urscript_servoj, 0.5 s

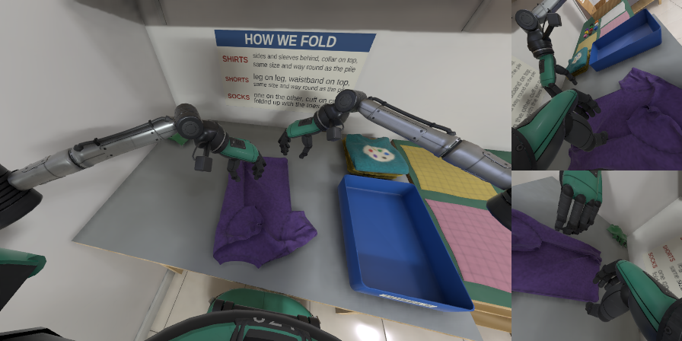R joints 78 34 -75 81 94 -60 -37, 558 -44 130, 3 -1 -100, 24 97 0, 38, tips 15 20 124, 21 74 125, 4 73 125, -13 74 122, -28 76 109. L joints 64 57 -65 119 81 -59 -12, 430 90 141, 1 0 -100, -38 93 -1, 38, tips 15 -20 124, 21 -73 125, 4 -73 125, -12 -74 122, -27 -76 109. Torso joints 257. Base. Head 9 43. Camera 129 13 527, 64 11 -76, 15 -99 -2
servoj([1.3663, 0.5919, -1.3176, 1.4170, 1.6425, -1.0415, -0.6387]) # right
rq_move(154) # right
set_thumb([0.015, 0.020, 0.124]) # right
set_index([0.021, 0.074, 0.125]) # right
set_middle([0.004, 0.073, 0.125]) # right
set_ring([-0.013, 0.074, 0.122]) # right
set_little([-0.028, 0.076, 0.109]) # right
servoj([1.1178, 1.0017, -1.1289, 2.0835, 1.4092, -1.0312, -0.2145]) # left
rq_move(154) # left
set_thumb([0.015, -0.020, 0.124]) # left
set_index([0.021, -0.073, 0.125]) # left
set_middle([0.004, -0.073, 0.125]) # left
set_ring([-0.012, -0.074, 0.122]) # left
set_little([-0.027, -0.076, 0.109]) # left
set_torso([0.257])
set_base([0.000, 0.000, 0.0000])
set_head([0.1514, 0.7511])

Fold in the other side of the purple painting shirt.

servoj([1.3496, 0.4202, -1.2898, 1.1016, 1.6777, -1.0422, -0.8714]) # right
rq_move(153) # right
servoj([1.1037, 0.8528, -1.2312, 2.2115, 1.1284, -1.0553, 0.1246]) # left
rq_move(153) # left
set_middle([0.004, -0.074, 0.125]) # left
set_head([0.1490, 0.7503])
